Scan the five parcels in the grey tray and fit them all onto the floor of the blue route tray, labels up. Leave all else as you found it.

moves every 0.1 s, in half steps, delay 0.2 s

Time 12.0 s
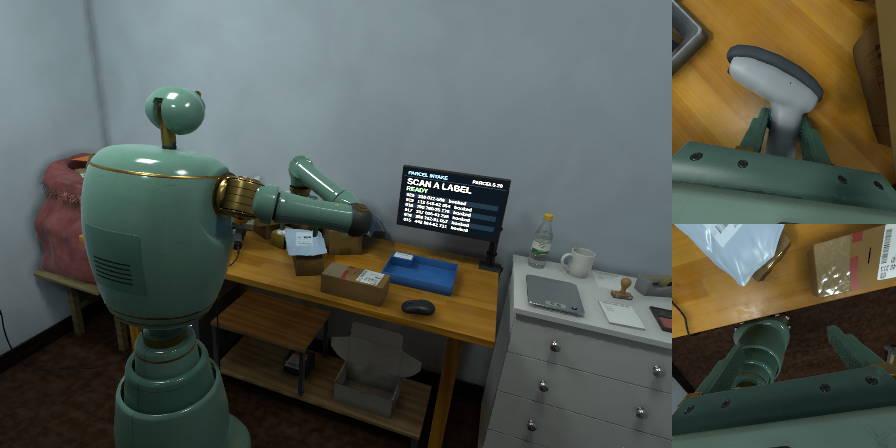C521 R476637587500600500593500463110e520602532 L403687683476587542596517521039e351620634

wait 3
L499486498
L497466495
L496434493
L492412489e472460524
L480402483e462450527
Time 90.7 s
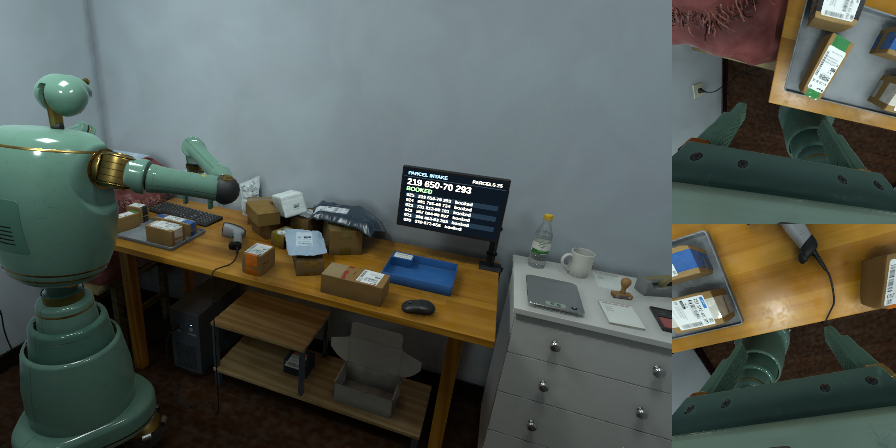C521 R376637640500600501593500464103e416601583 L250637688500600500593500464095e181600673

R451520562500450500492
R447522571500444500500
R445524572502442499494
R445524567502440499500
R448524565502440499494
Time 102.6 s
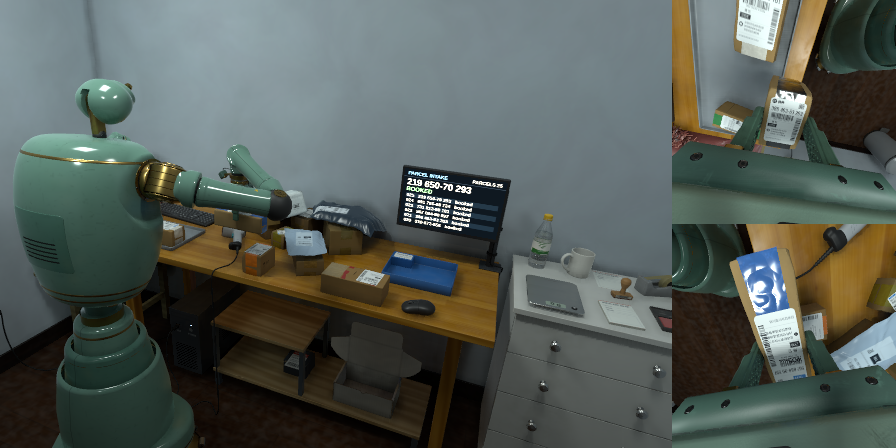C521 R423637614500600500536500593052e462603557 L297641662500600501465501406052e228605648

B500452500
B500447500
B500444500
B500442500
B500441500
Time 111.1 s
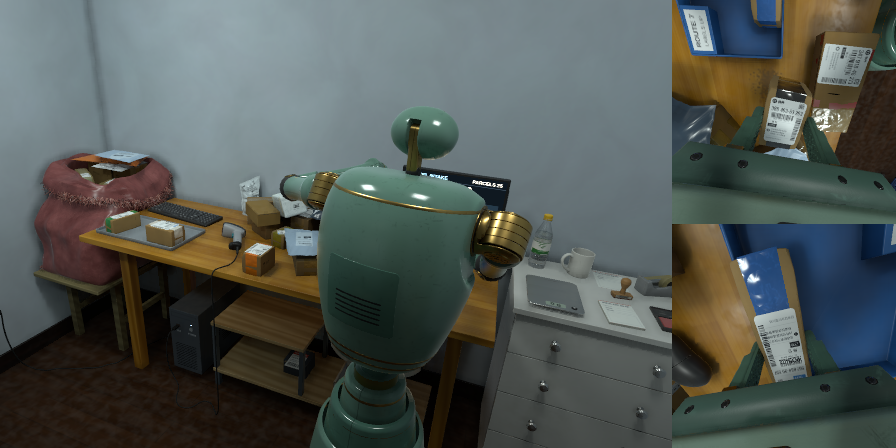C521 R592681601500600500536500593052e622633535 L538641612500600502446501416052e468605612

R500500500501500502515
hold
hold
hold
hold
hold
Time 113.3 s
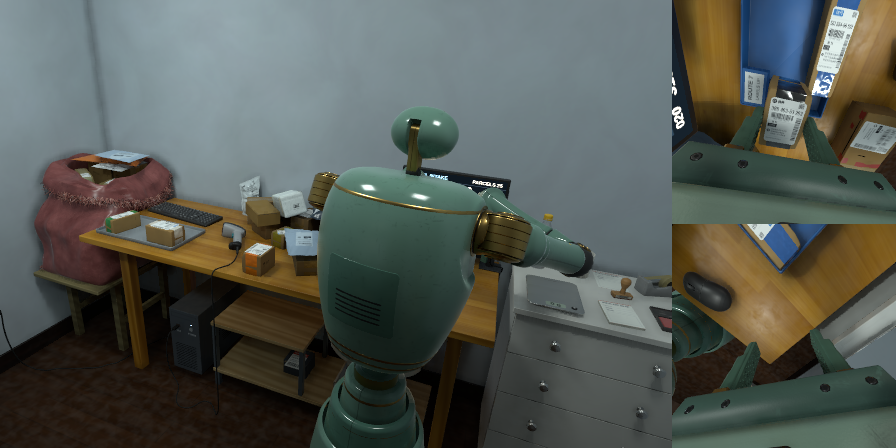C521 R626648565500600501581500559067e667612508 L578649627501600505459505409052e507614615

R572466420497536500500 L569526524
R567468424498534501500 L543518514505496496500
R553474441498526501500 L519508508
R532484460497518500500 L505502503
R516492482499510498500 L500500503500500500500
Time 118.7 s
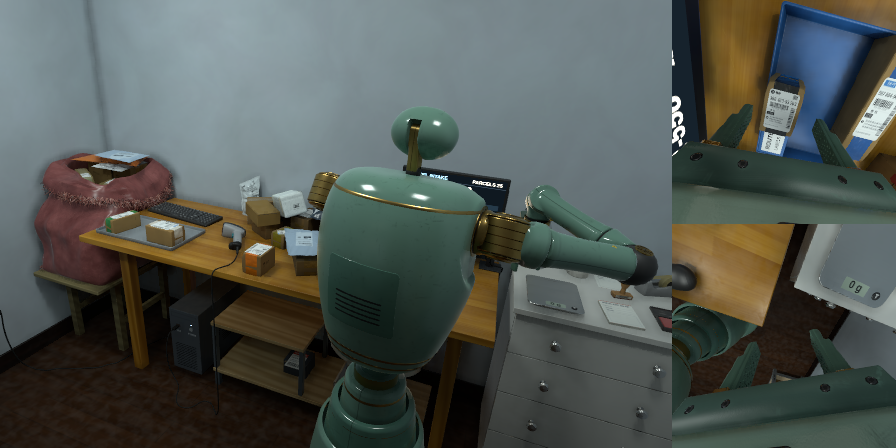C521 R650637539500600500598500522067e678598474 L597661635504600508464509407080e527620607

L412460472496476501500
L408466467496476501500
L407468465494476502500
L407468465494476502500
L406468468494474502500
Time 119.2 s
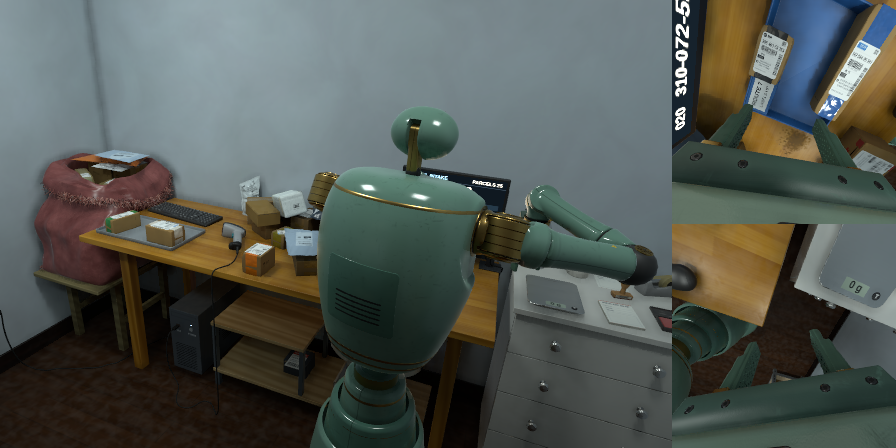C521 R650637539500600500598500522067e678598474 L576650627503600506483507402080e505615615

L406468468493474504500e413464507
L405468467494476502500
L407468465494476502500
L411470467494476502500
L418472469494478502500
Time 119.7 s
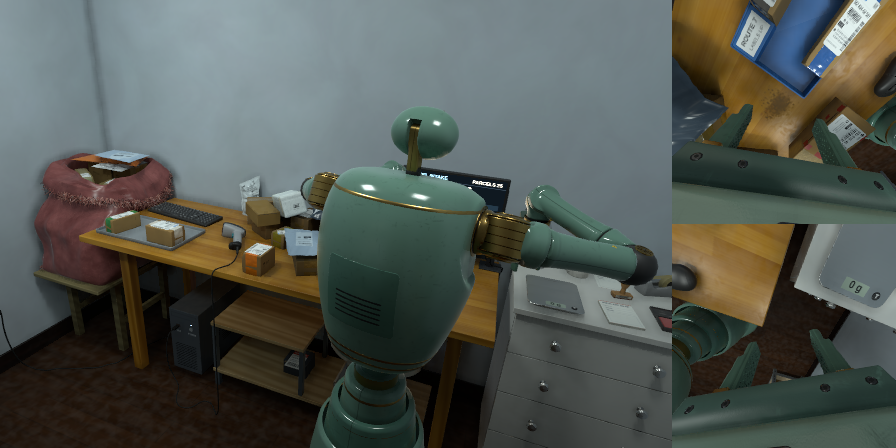C521 R650637539500600500598500522067e678598474 L551642618501600503505503400080e481605616

L437478477496484501500
L459486485496490501500
L479492494
L493496498498498501500
hold
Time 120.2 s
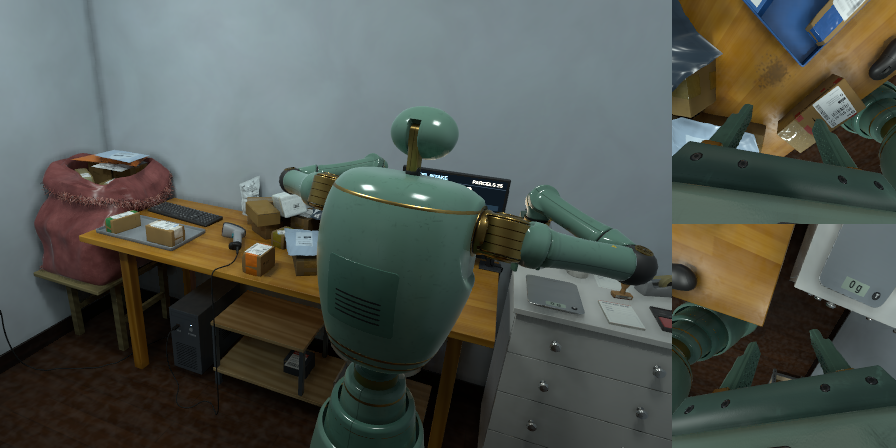C521 R650637539500600500598500521067e678598474 L537637613500600500518500402080e466599613

hold
hold
B499502500
B498506501
B497510502
B496515503
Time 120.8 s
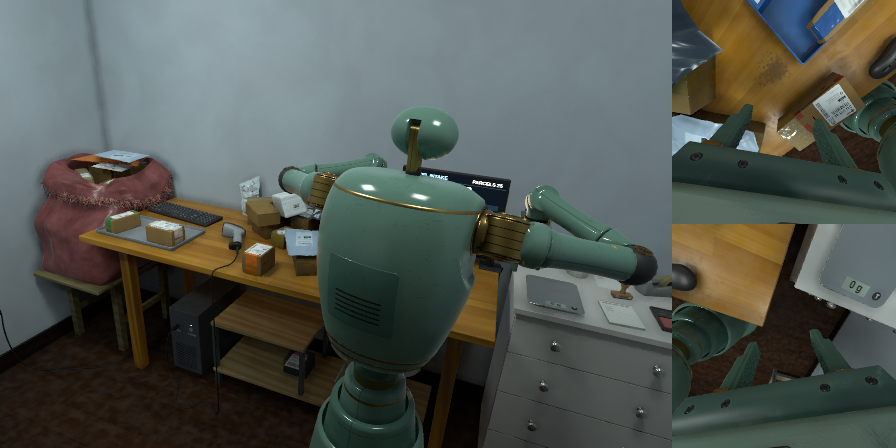C521 R649637539500600500598500522067e677598474 L537637613500600500518500402080e466598613

B494519504
B493523505
B492527506
B490531506
B489535507
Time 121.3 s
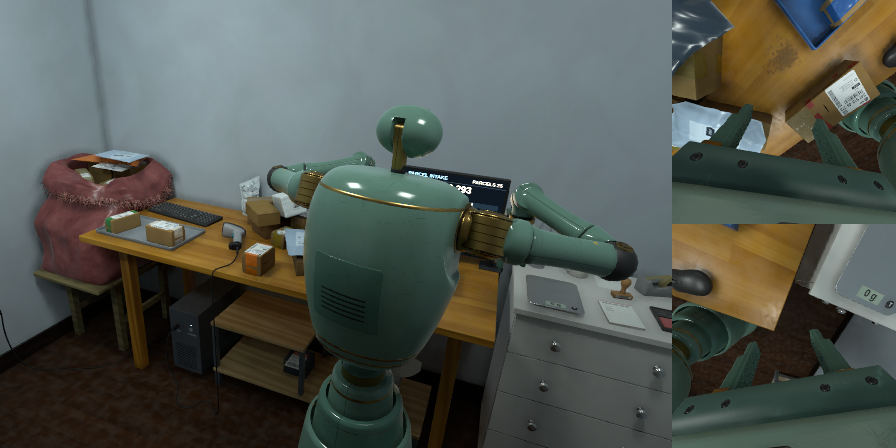C521 R639637543500600500597500523067e669598478 L525637616500600500520500402080e456598614

B488538508
B487541508
B486544509
B486547509
B485549510
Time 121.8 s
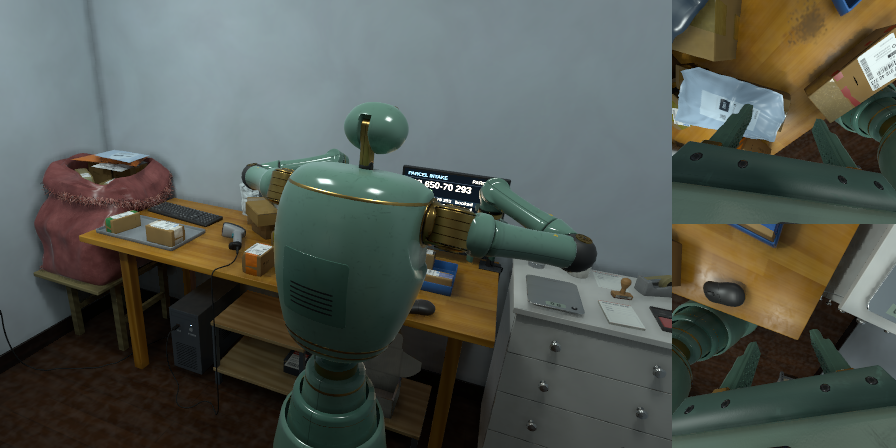C521 R617637552500600500597500526067e650598487 L502637621500600500522500403080e434598618

B484551510
B484552511
B483554511
B483555511
B483555511
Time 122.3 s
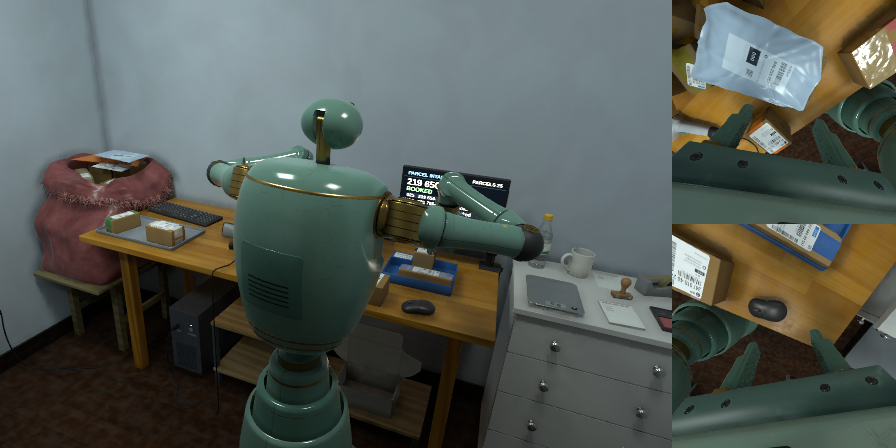C521 R588637562500600500596500529067e624598499 L469637627500600500526500404080e402598621

B483555511
B483555511
B483554511
B483553511
B483552510
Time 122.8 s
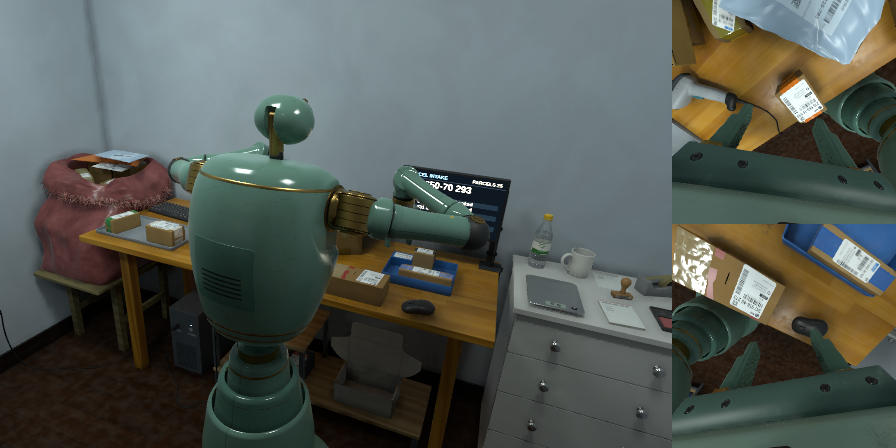C521 R555637572500600500594500533067e594598510 L434637633500600500530500405080e368598623

B484551510
B485548510
B486546509
B486544509
B487541508
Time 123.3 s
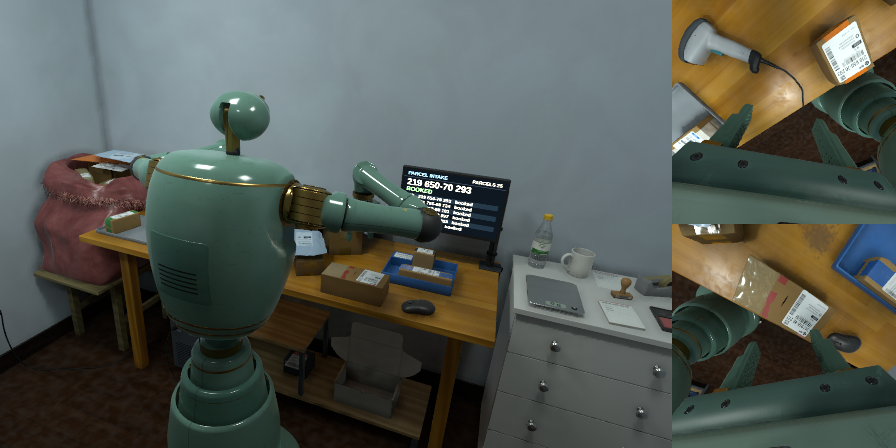C521 R525637580500600500593500537067e565598520 L402637636500600500534500406080e335598624

B489537507
B490534507
B490530506
B492526505
B493523505
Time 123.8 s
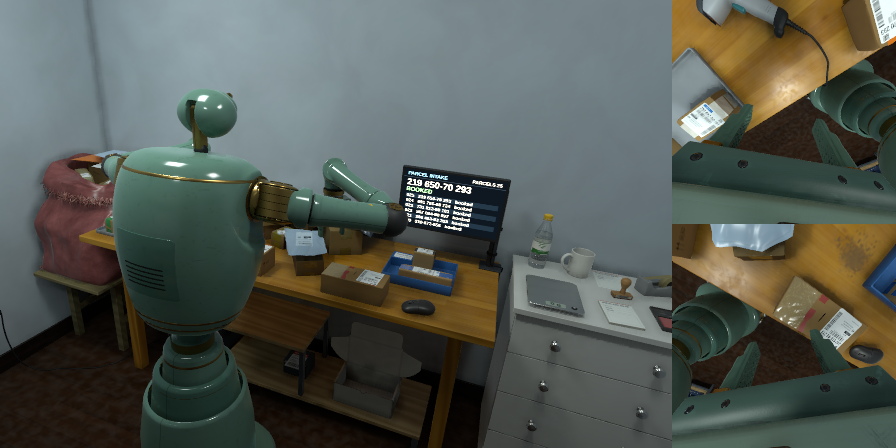C521 R500637586500600500592500540067e540598527 L375637638500600500537500407080e306598624

B494519504
B496514503
B497509502
B498505501
B500504501
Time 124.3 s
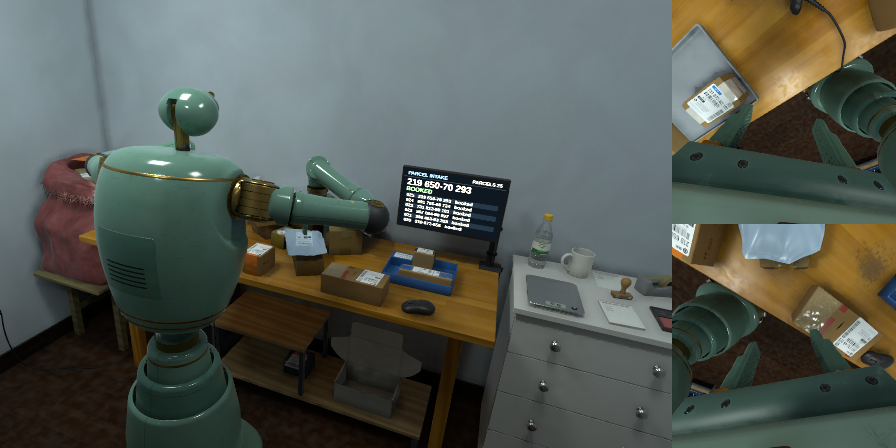C521 R490637588500600500591500541067e530598530 L364637638500600500538500407080e295598624

B502510504
B503520508
B504530511
B505539515
B506547518
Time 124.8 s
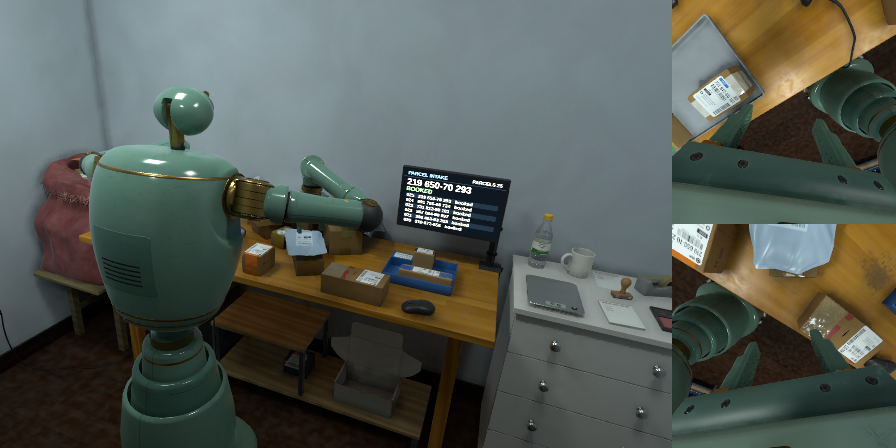C521 R481637594500600500590500543067e523598537 L355637642500600500540500408080e286598626

B507554521
B507560523
B507563524
B508563525
B508562524
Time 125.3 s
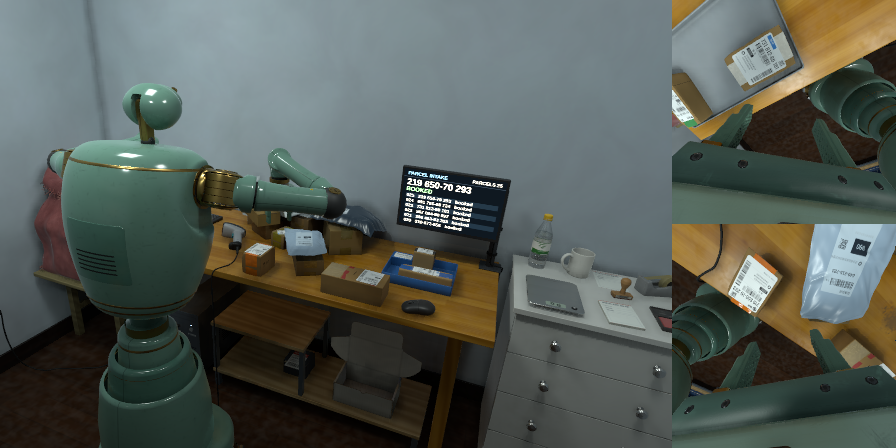C521 R453637612500600500587500549067e501598556 L323637651500600500546500411080e260598630

B507560523
B507556521
B506549519
B505541516
B504532513
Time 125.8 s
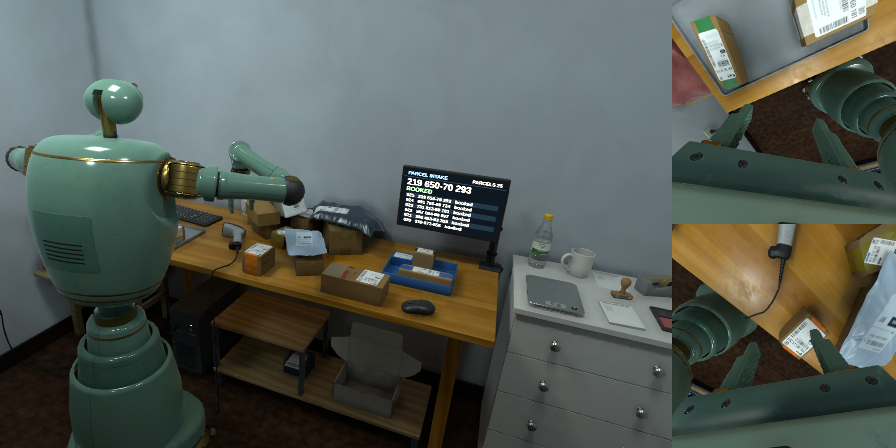C521 R416637632500600500583500556067e469598580 L284637660500600500553500415080e222598633

B503522508
B502511504
hold
hold
hold
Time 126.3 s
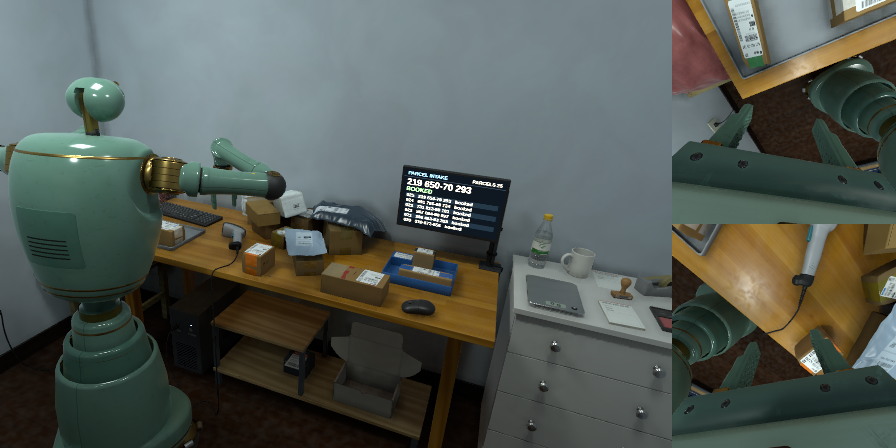C521 R401637639500600500581500559067e453598591 L268637662500600500556500417080e204598633

hold
hold
hold
L504508513500494500500
L505520532500488500496
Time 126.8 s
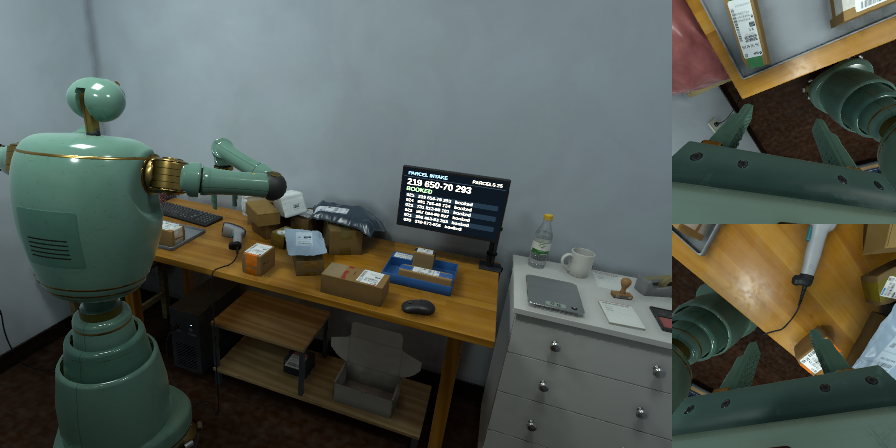C521 R402637639500600500581500559067e453598591 L269637662500600500556500417080e204598633

L511536559500478500500
L514550579500468500495
L516560587502462499500
L516566587502464499500
L515572581502470501500e552550523
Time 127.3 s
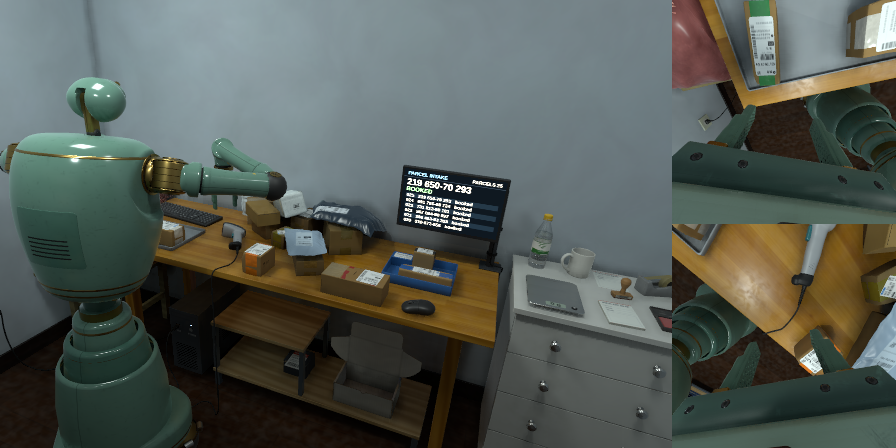C521 R402637639500600500581500559067e453598591 L272647678500600499573499432073e212605639

L513572573502476501500
L511560553504484499500
L507540533504490499500
L502518514
L501504504
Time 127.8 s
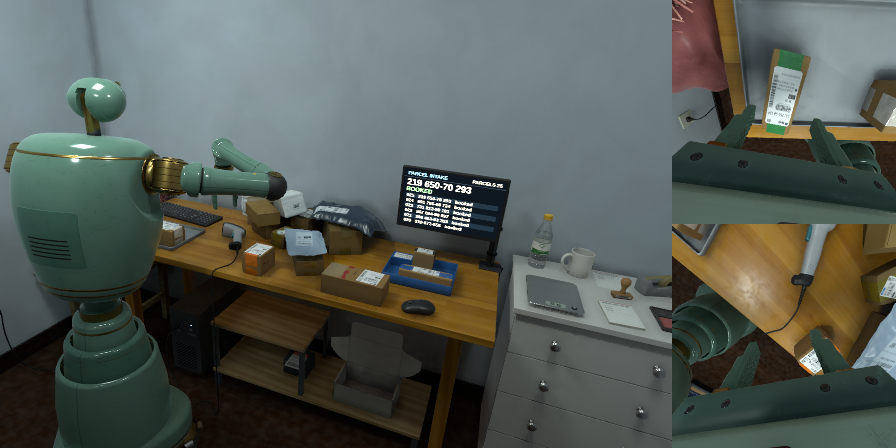C521 R402637639500600500581500559067e453598591 L275663694500600499585499447073e223614644

hold
hold
L499506502
L497516505
L499524502
L500528500
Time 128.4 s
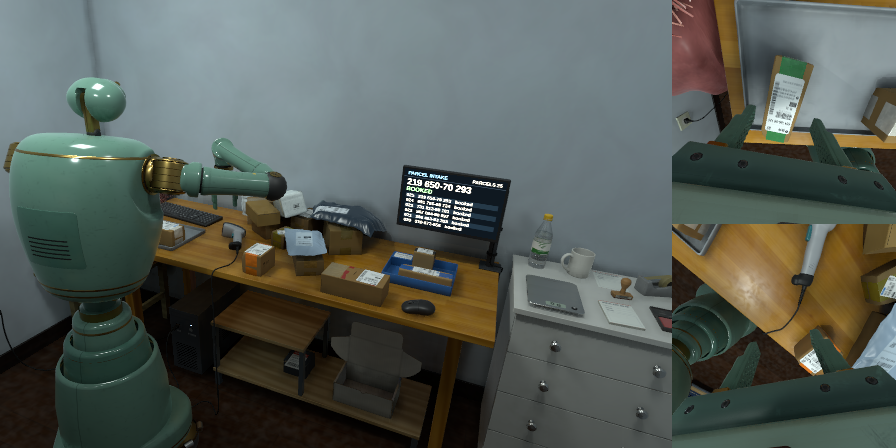C521 R402637639500600500581500559067e453598591 L275665696500600500585500448073e224616644

L500536500
L499542498
L499540498
L500530500
L500516500
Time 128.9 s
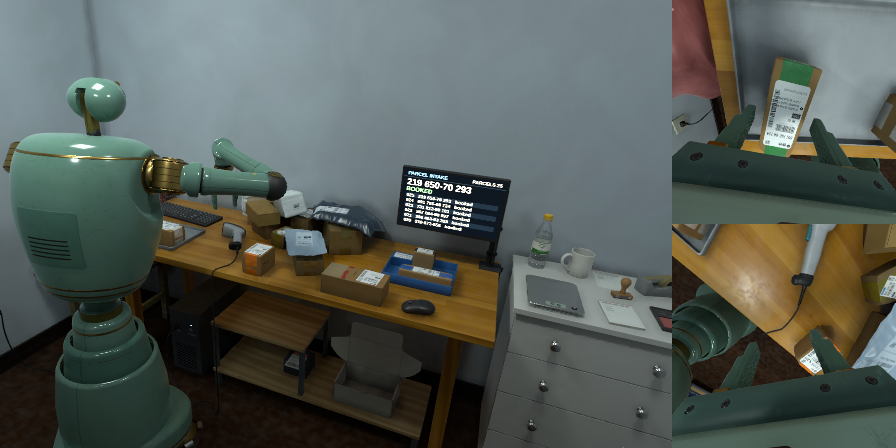C521 R402637639500600500581500559067e453598591 L275675696500600500585500448073e226621642

hold
hold
L499498498502500501464
hold
hold
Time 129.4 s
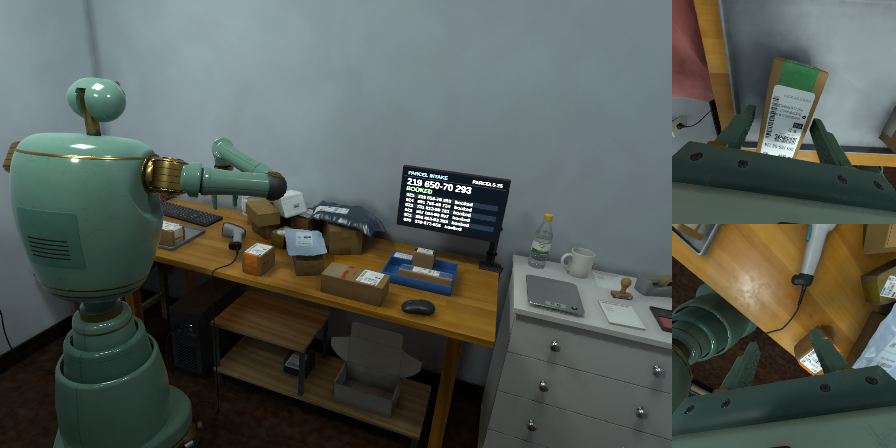C521 R402637639500600500581500559067e453598591 L275678696500600500585500448073e227622642

hold
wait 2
R487502506500498500503 L500484500
R470506513500494500508 L500464500
R446514524500488500500 L498434501
R428520533500482500507 L500410500
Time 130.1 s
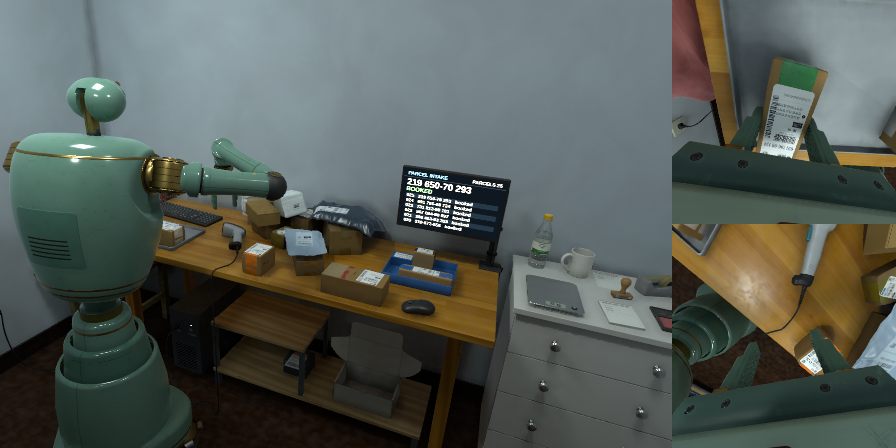C521 R401637639500600500581500559070e453598592 L275677696500600501585501448052e226622642

R415524539502480499500 L499398496
R411524540502478499507e437532578 L498396486498498499500
R410526540500476500500e430536574 L492412459498488499500
R408528541501476502509e425536567 L486430429500476500500
R408530541502476501500e421536558 L483446409500470500500
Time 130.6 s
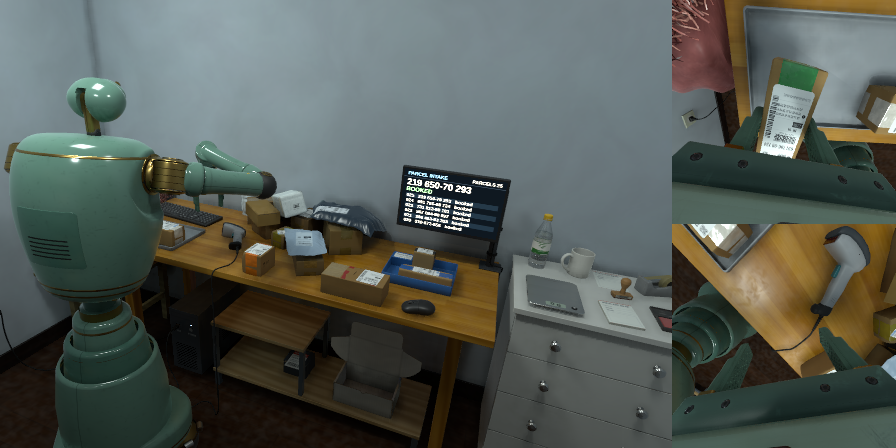C521 R380643649500600499569500573089e437606614 L275652694500600501586500449052e220607645

R410530540502476501503e417536551 L483456403498468499500
R411532540502478499500e415536543 L485462402496470499500
R412536542502480499500e412538535 L484464409496472499500
R412538542502484501500e410538528 L488472429498478499500
R413540539502486501500e408538520 L493482452498486499500
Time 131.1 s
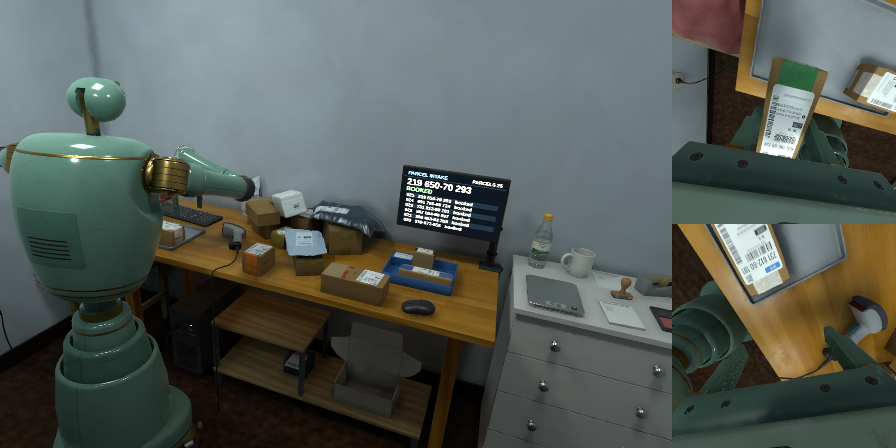C521 R358651659500600499553501585101e419613625 L271641673500600501596500471052e208599637

R417542538502486501500e408538512 L497490476498492501500
R425542536502486501500e414536506
R445534526502488501500
R465522516502492501500 L500498500
R483510507
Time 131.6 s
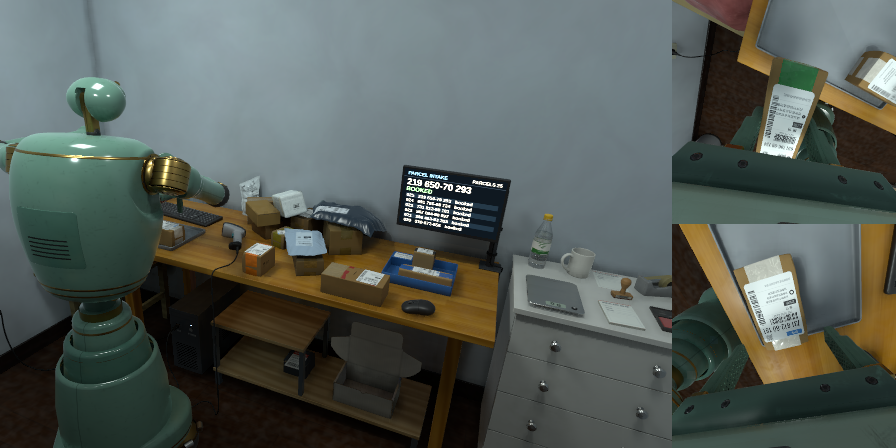C521 R336662669500600499541501591101e394622630 L269637662500600500599500483052e203594633

R496504501
hold
hold
R499504498
R497508497502502499500
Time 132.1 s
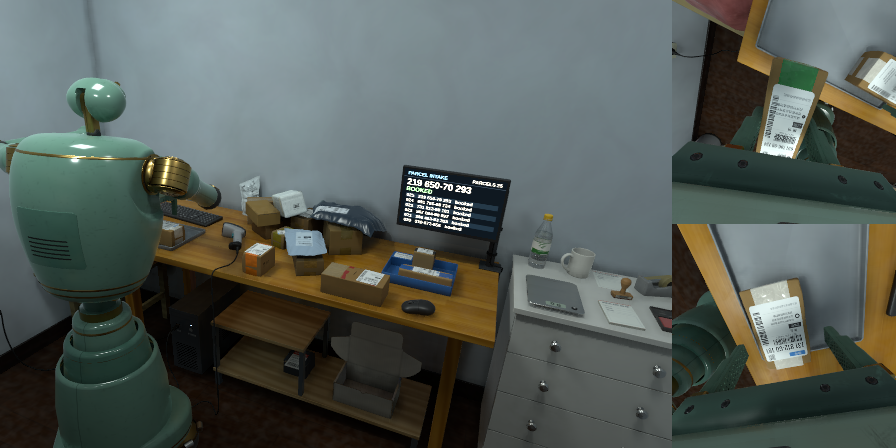C521 R331665671500600500538500593101e389624630 L269637662500600500599500483052e203595633

R497510497
R497510497
R499516496
R499524498
R500532500
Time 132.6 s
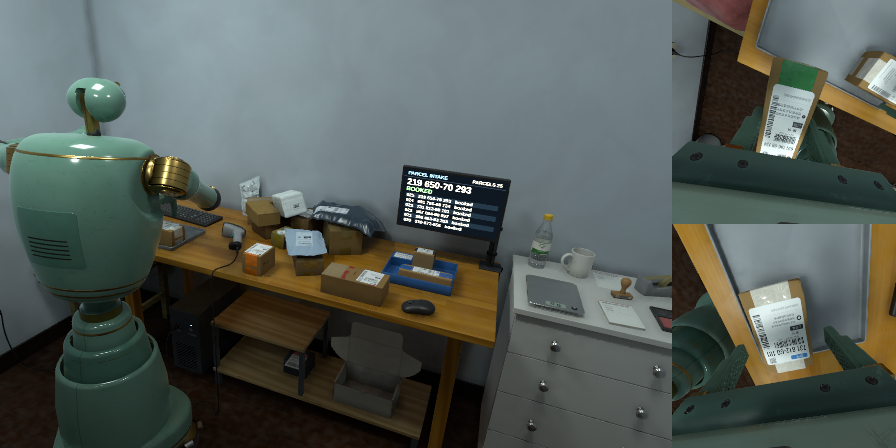C521 R330668671500600500539500592101e389625629 L269637662500600500599500483052e203595633

R500536500
R500534500
R500526500
R499514498
hold
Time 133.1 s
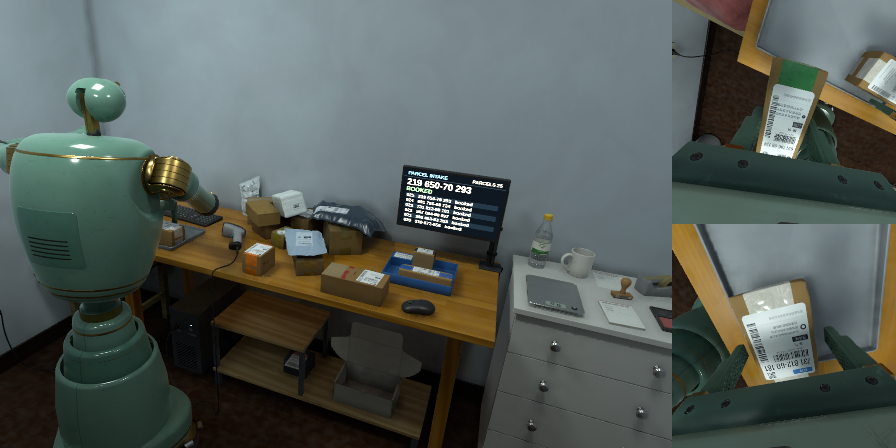C521 R330676671500600500539500592101e387630627 L269637662500600500599500483052e203595633

hold
R502498499502500501464
hold
R500500500500500500500
R500500500
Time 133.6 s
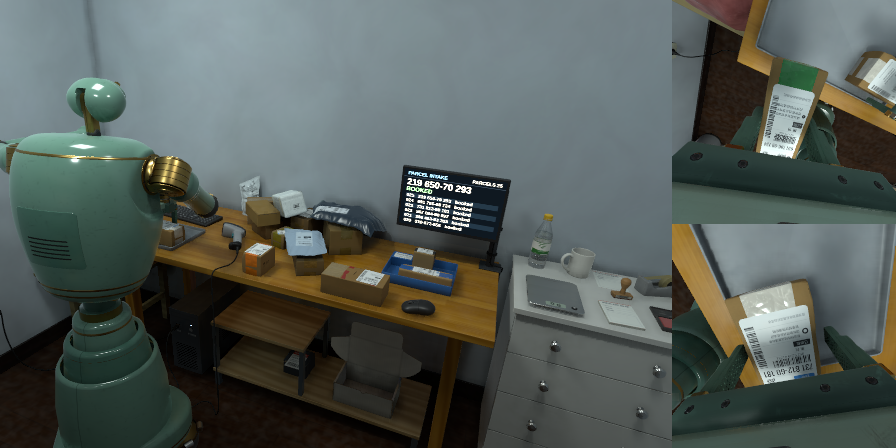C521 R330678670500600501539499592092e387631626 L269637662500600500599500483052e203595633

hold
hold
R499482498
R499460498
R499428498e505466519
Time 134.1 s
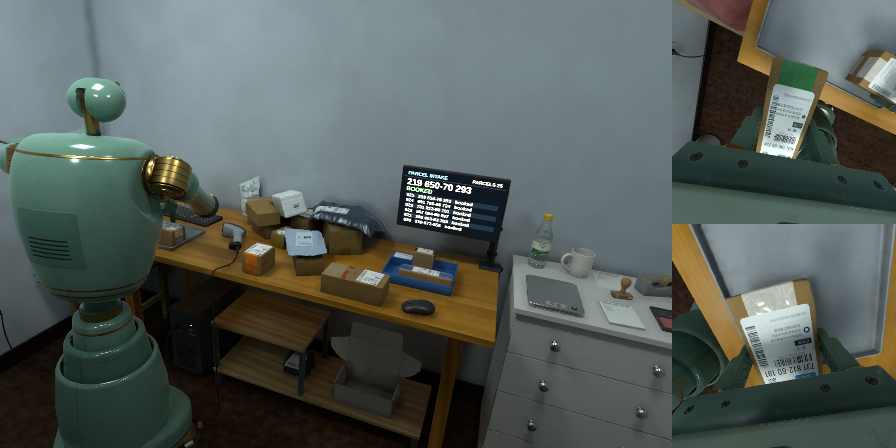C521 R330678670500600501539499592080e387631626 L269637662500600500599500483052e203595633

R501402496
R510390493500502500500
R525396487498506501500
R555424474498518499500
R585454461498528499500e593460492
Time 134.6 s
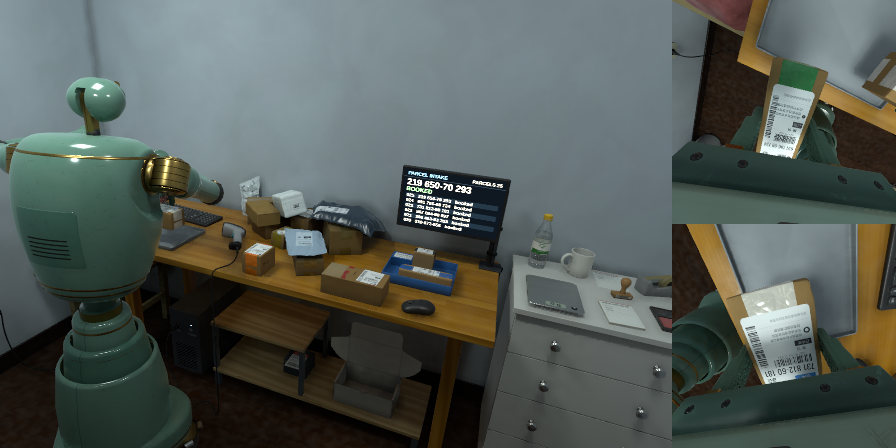C521 R332656670500600502540499592080e391620632 L269637662500600500599500483052e203594633

R601472453498534501500e607476474
R605478451498534501500e608474463
R603478452498534499500e604470456
R603480452498534499500e597472447
R603480452498532501500e595474438
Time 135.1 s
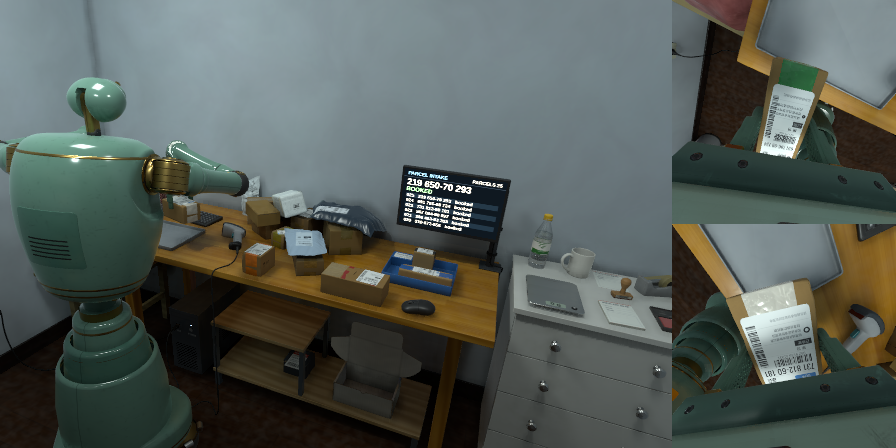C521 R355645660500600501562499578080e415609629 L269637662500600500599500483052e203595633

R603480452498532501500e590472429
R603480452498534499500e584472422
R603478454498534499500e578472415
R601480454498534501500
R596482456498532501500
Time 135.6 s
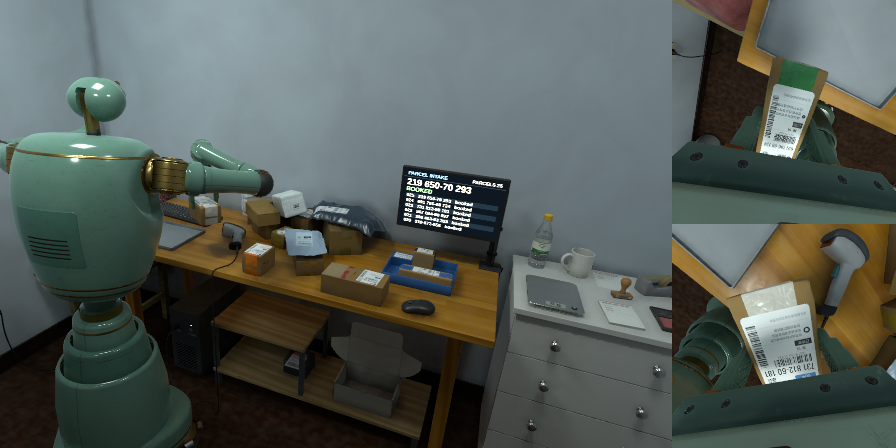C521 R382641647500600501583500556080e440603612 L269637662500600500599500483052e203594633

R573484465500524500500
R547488476499514498500
R524494489498508499500
hold
R502498499
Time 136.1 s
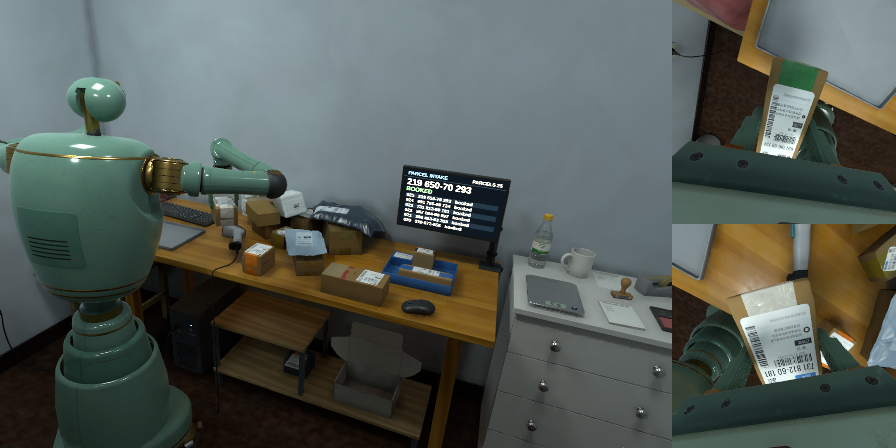C521 R401637639500600500593500537080e453597591 L269637662500600500599500483052e203594633

hold
hold
B499496499
B498489496
B497481493
B496474490
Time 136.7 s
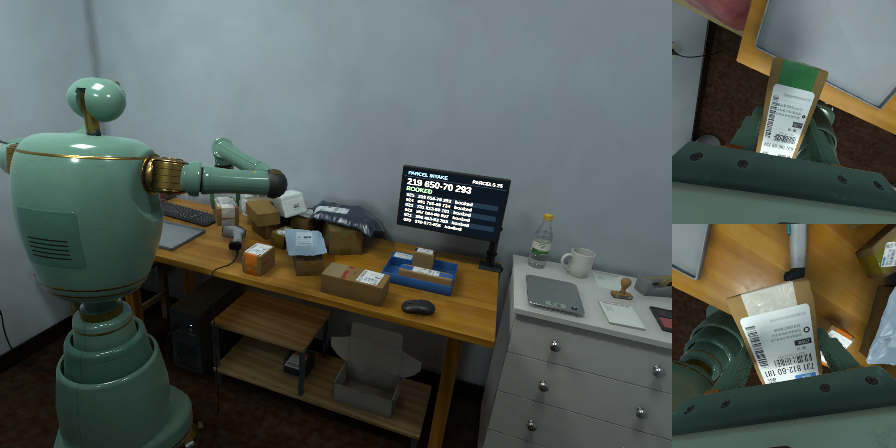C521 R404637638501600499593500536080e456596589 L271637662500600500598500482052e206595633

B494467488
B493460486
B492455484
B491451482
B491447481
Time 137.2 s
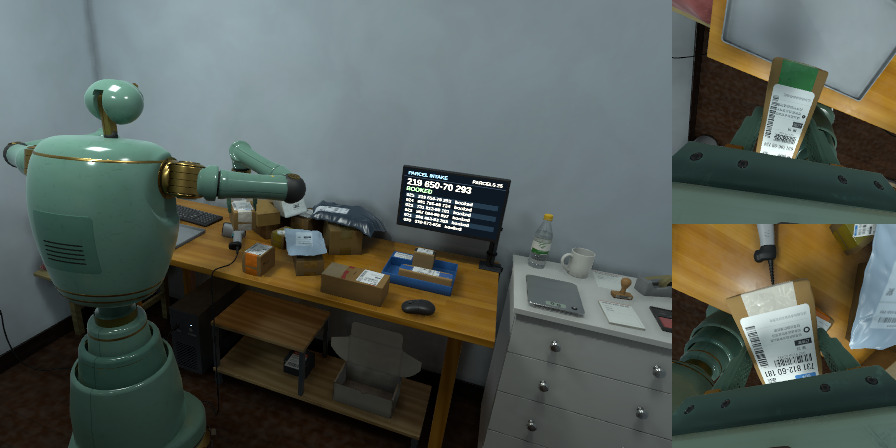C521 R426637627500600499595500532080e475596576 L294637657500600500598500478052e227594631

B491445480
B490445480
B490446480
B491447481
B491450482
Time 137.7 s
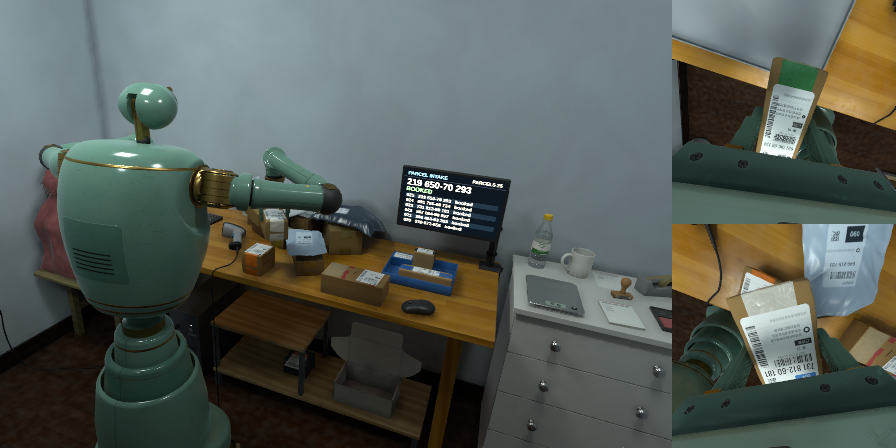C521 R456637611500600499597500525080e498596559 L326637649500600500596500472052e254594629

B492455484
B493460485
B494466487
B496473490
B497481493
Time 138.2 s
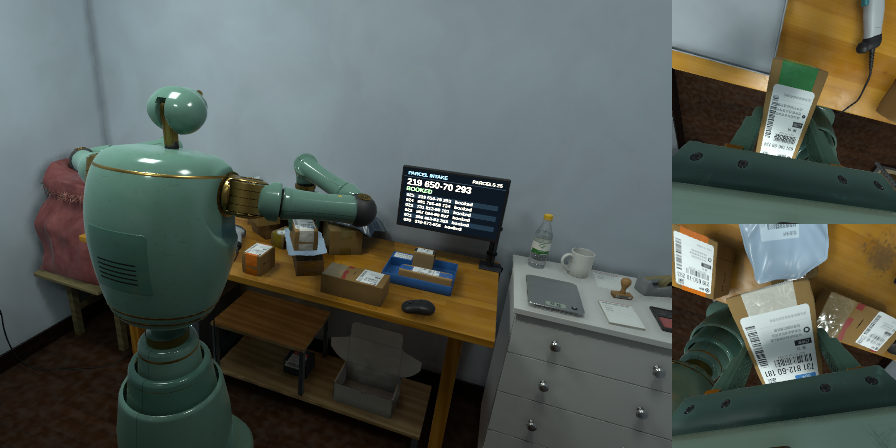C521 R482637593500600499598500519080e522596538 L355637640500600500594500466052e283594624

B498489496
B499495499
B501494500
B503488500
B505480500
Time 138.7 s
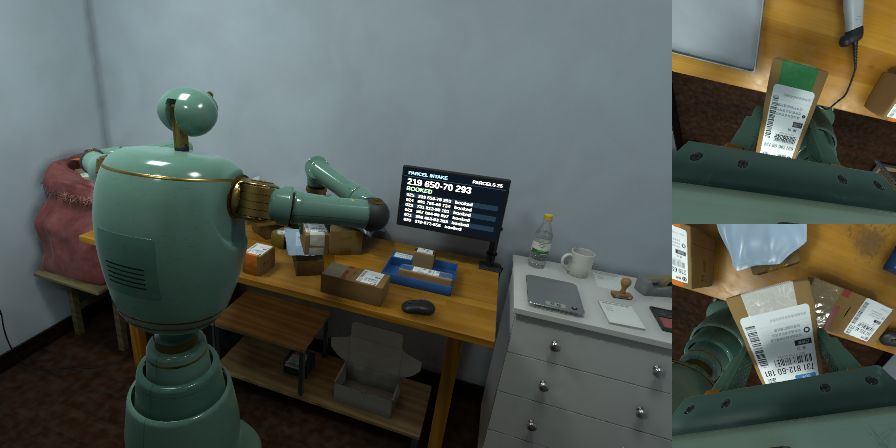C521 R490637588500600499598500518080e531596531 L363637637500600500593500464052e294594621

B507472500
B508465500
B509459500
B511453500
B512447500
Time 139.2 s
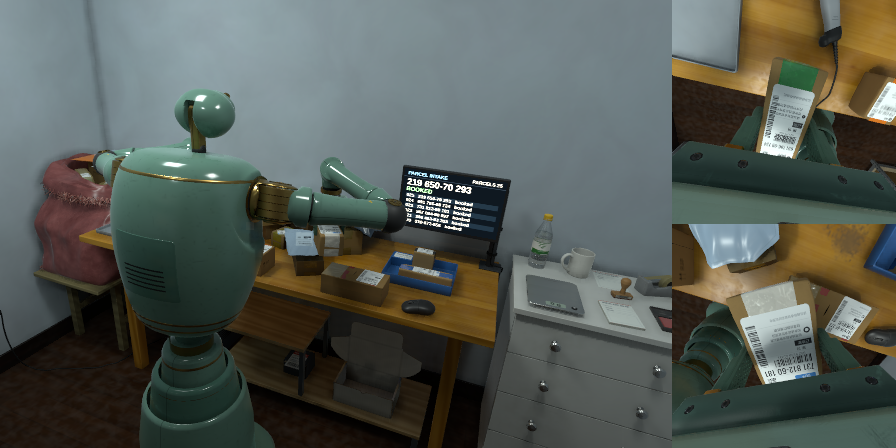C521 R504637586500600499598500518080e543596529 L378637635500600500593500464052e306594620

B513442500
B514437499
B515434499
B516432500
B516430500
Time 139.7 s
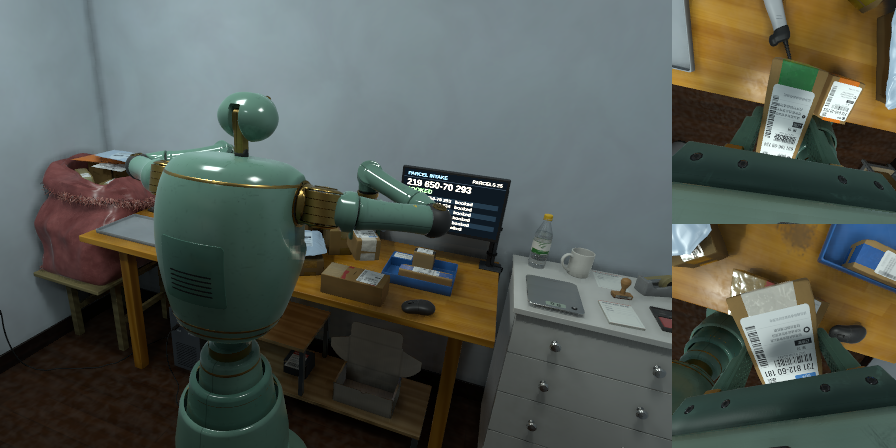C521 R535637581500600499598500517080e572596524 L409637630500600500593500464052e335594615

B516429500
B516429500
B516429499
B516431499
B515434500
